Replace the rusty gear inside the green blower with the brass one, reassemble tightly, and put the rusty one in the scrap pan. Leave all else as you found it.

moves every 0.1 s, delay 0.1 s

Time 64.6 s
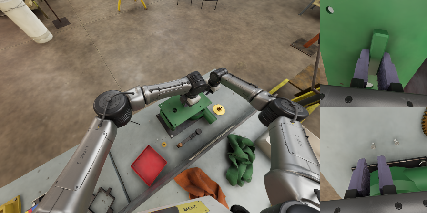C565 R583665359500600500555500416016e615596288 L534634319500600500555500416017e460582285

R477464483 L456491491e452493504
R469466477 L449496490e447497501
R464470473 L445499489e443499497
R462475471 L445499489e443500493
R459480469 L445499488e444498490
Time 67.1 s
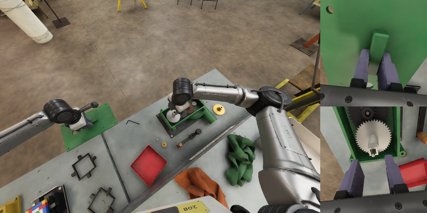C565 R519633308500600500556500417036e600591298 L399641288500600500555500416017e358575222

L479501496
L491499499
hold
hold
hold
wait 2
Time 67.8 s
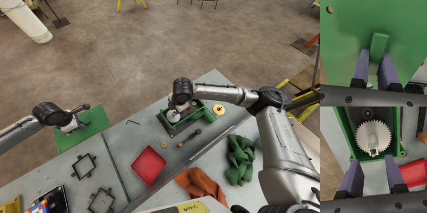C565 R519633308500600500556500417036e600591298 L392642286500600500555500416017e356574216

L500497501
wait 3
R499505500
R499512500
R499521500
R500526501
R500525500
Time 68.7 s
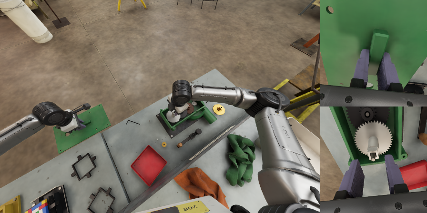C565 R519637308500600500556500417036e600593297 L392642286500600500555500416017e356574216

R500520500
R499513501
R499509501
hold
R500501500
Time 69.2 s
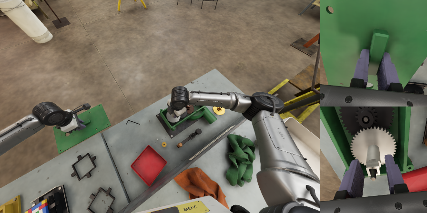C565 R519647308500600500556500417036e600598296 L392642286500600500555500416017e356574216

hold
R500500500500501499464
hold
R499500501500500500500
hold
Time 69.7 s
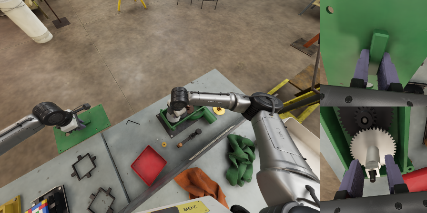C565 R519647308500600500555500417036e600598296 L392642286500600500555500416017e356574216

hold
hold
hold
hold
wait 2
R500494500
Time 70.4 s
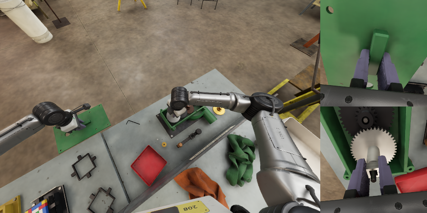C565 R519647308500600500555500417018e600598296 L392642286500600500555500416017e356574216

R500486500
R500473500
R500464501
R500458501
R499457500
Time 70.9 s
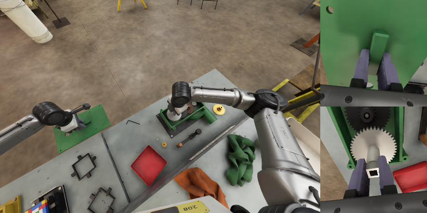C565 R519636308500600500555500417018e600594297 L392642286500600500555500416017e356574216

R497460499
R493465496e492481508
R481476489e483489510
R468488481e471498512
R459502474e461507512
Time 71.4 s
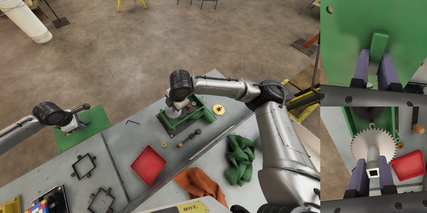C565 R514620305500600500555500417018e596586301 L392642286500600500555500416017e356574216

R458512473e459511510
R459521473e458516507
R460525475e458520503
R460527475e458520500 L499497501
R460526474e458519498
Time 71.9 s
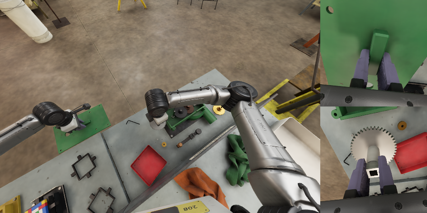C565 R493630291500600500555500417018e575593305 L392642286500600500555500416017e356574216

R461526474e458518496
R461526474
R460526475
R460527474
R460526474
